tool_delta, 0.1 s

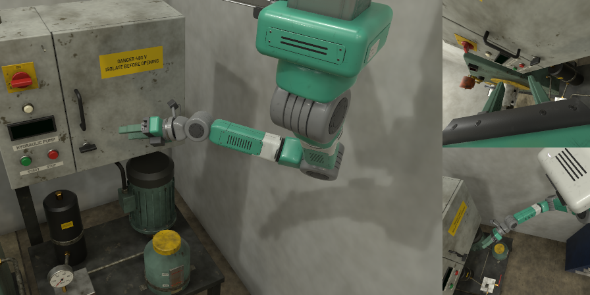R -240 711 1073, -95 26 17, 31 73 62, 50. Base. Camera 1922, 3 57 82, 100 -5 0

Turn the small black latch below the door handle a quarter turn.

R486507524508526507500 B500500500
